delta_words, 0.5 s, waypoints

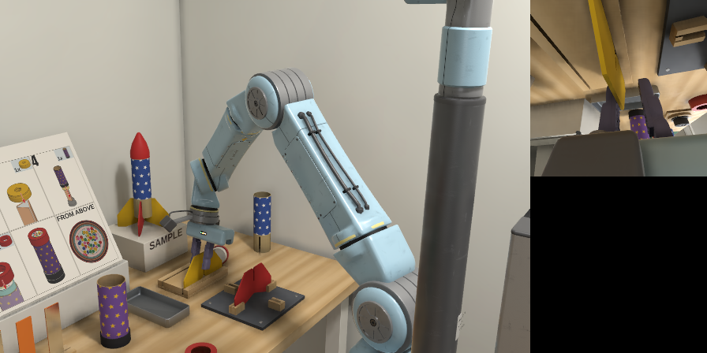R -148 592 1235, -15 97 -21, 82 0 -58, 22. Camera 660, 0 30 95, 100 -1 0

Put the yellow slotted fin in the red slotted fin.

R left 1 close 22
